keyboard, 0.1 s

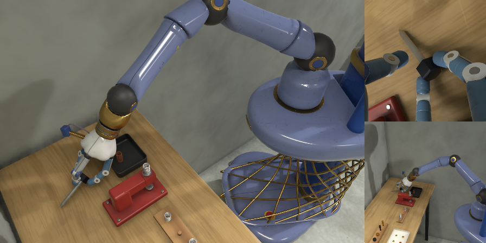R -267 726 466, -49 80 -34, 32 53 79, 33, tips 0 -31 147, 20 8 150, -20 8 151. Camera 771, 0 74 68, 100 0 0

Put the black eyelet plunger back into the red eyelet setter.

> a2 r2 i2 q3 j1 x15
